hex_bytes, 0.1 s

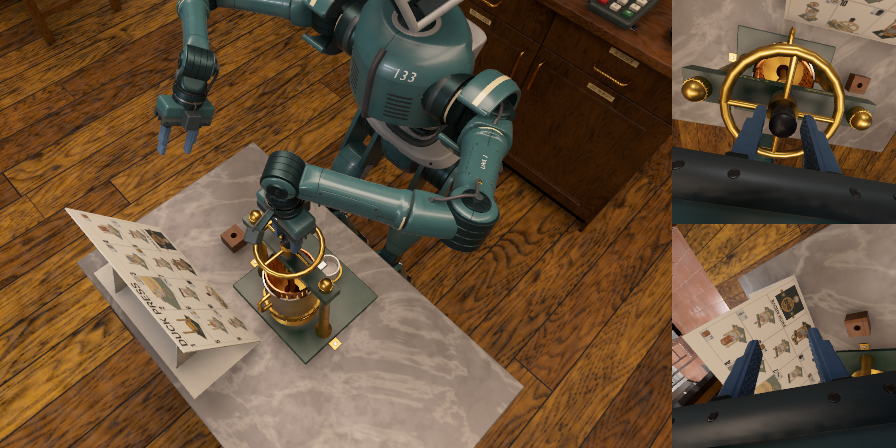R -323 909 722, -36 87 -34, 75 49 45, 50. L -59 865 473, -1 100 0, -67 -1 74, 38. Base. Camera 1178, 3 86 51, 100 -4 0

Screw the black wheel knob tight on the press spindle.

8008008008008008008A98008007F780180554DA76800800800
